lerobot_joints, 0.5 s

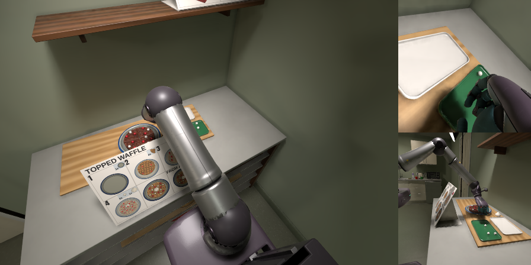R joints -5 61 -2 72 -46 52 113, 663 -65 67, 0 0 -100, 21 -98 0, 9, tips 18 30 107, 18 65 108, 6 43 74, -10 40 66, -22 39 60. Torso joints 746. Base. Camera 11 116 808, 56 -32 -76, -49 -87 0
{"j1.pos": -5.3, "j2.pos": 60.7, "j3.pos": -1.8, "j4.pos": 71.8, "j5.pos": -46.2, "j6.pos": 52.1, "j7.pos": 113.0, "grip.pos": 9, "thumb_x.pos": 17.8, "thumb_y.pos": 30.0, "thumb_z.pos": 106.6, "index_x.pos": 17.9, "index_y.pos": 64.6, "index_z.pos": 107.8, "middle_x.pos": 6.0, "middle_y.pos": 43.4, "middle_z.pos": 74.1, "ring_x.pos": -9.9, "ring_y.pos": 40.3, "ring_z.pos": 65.9, "little_x.pos": -21.7, "little_y.pos": 39.3, "little_z.pos": 59.6, "t1.pos": 745.8, "forward.pos": 0.0, "left.pos": 0.0, "turn_left.pos": 0.0}

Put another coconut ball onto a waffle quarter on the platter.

{"j1.pos": 0.8, "j2.pos": 62.9, "j3.pos": -4.8, "j4.pos": 74.8, "j5.pos": -49.0, "j6.pos": 43.2, "j7.pos": 112.2, "grip.pos": 9, "thumb_x.pos": 17.8, "thumb_y.pos": 30.1, "thumb_z.pos": 106.6, "index_x.pos": 17.9, "index_y.pos": 64.4, "index_z.pos": 107.7, "middle_x.pos": 5.7, "middle_y.pos": 43.5, "middle_z.pos": 73.8, "ring_x.pos": -9.5, "ring_y.pos": 40.4, "ring_z.pos": 66.0, "little_x.pos": -21.5, "little_y.pos": 39.3, "little_z.pos": 59.7, "t1.pos": 745.3, "forward.pos": 0.0, "left.pos": 0.2, "turn_left.pos": 0.0}
